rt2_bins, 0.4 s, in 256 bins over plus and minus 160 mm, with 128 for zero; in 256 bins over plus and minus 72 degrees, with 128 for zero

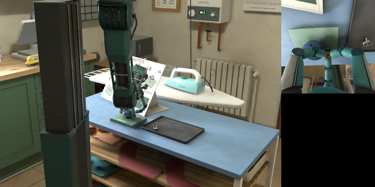R 69 435 59, 0 0 -100, 46 -89 0, 13, tips 0 -15 135, 13 8 135, -13 8 135. Base. Camera 307 -1081 691, -13 94 -32, 99 14 1

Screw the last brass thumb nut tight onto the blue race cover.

0 128 128 128 128 128 166 226 128 120 132 138 134 134 118 134 135 128 128 128
